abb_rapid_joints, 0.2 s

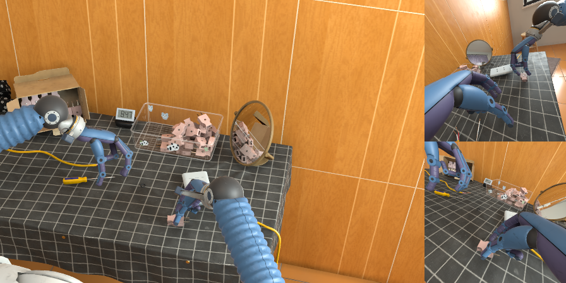R joints 33 52 -28 109 67 -55 30, 700 -283 642, -9 49 -87, 98 19 0, 13, tips 15 19 145, 15 61 142, 6 33 83, -8 23 71. L joints 63 24 -57 96 74 -62 15, 730 -93 709, -29 -34 -90, -67 74 -6, 55, tips 15 -2 143, 23 -73 142, 6 -72 142, -9 -32 70. Torso joints 218. Camera -521 -616 1936, 76 15 -64, 22 -97 3
T_ROB_R: MoveAbsJ [32.7,52.2,-28.3,109.1,67.1,-55.3,29.9], vmax, fine, tool0;
T_ROB_R: g_MoveTo 13.0;
T_ROB_R: Set_thumb [14.6,18.8,144.7];
T_ROB_R: Set_index [15.2,60.8,142.2];
T_ROB_R: Set_middle [6.0,32.9,82.8];
T_ROB_R: Set_ring [-8.5,23.4,71.2];
T_ROB_L: MoveAbsJ [63.3,24.4,-57.3,95.5,73.7,-61.5,15.1], vmax, fine, tool0;
T_ROB_L: g_MoveTo 55.5;
T_ROB_L: Set_thumb [14.7,-2.1,143.1];
T_ROB_L: Set_index [23.2,-73.2,142.3];
T_ROB_L: Set_middle [6.2,-71.9,141.9];
T_ROB_L: Set_ring [-8.8,-31.6,70.2];
Set_torso [217.7];

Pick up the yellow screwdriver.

T_ROB_R: g_MoveTo 17.1;
T_ROB_R: Set_thumb [11.0,15.5,144.3];
T_ROB_R: Set_index [15.0,60.8,142.2];
T_ROB_R: Set_middle [6.7,34.7,80.9];
T_ROB_R: Set_ring [-8.5,24.0,70.4];
T_ROB_L: MoveAbsJ [65.4,23.8,-58.0,92.6,79.3,-65.1,3.6], vmax, fine, tool0;
T_ROB_L: g_MoveTo 43.3;
T_ROB_L: Set_thumb [14.7,-12.2,144.1];
T_ROB_L: Set_index [23.3,-68.2,142.3];
T_ROB_L: Set_middle [6.2,-68.5,141.8];
T_ROB_L: Set_ring [-8.8,-31.6,70.3];
